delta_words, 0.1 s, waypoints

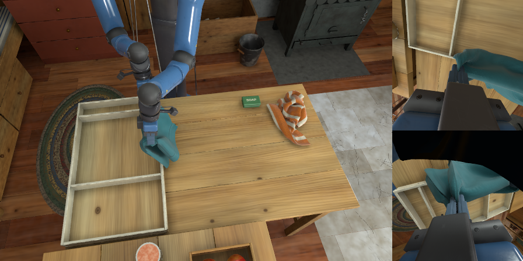R -206 878 685, 6 94 -33, 15 -34 -93, 8. L -179 876 503, -11 97 -23, -15 21 97, 5. Base. Camera 1107, 0 85 53, 100 0 0

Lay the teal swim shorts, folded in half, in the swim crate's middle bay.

R left 30 down 15 near 5 tipnear 1 close 4 L left 30 down 15 near 5 tipaway 0 open 2 B500501500
